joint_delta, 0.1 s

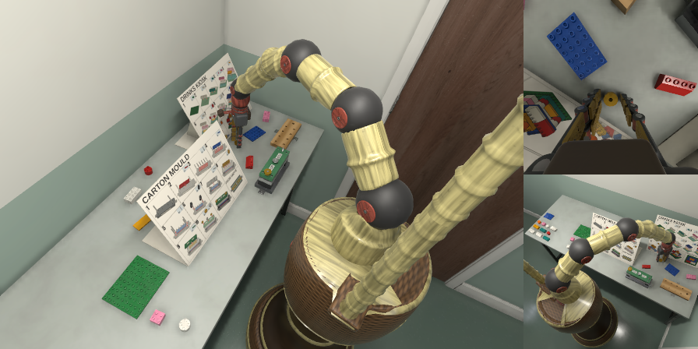R joints 24 49 28 60 0 42 104, 681 -289 24, 0 0 -100, -79 62 0, 40. Torso joints 299. Base. Camera 79 555 993, 31 -58 -75, -81 -57 11

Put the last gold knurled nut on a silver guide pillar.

R500500500500500500500460 B500500500
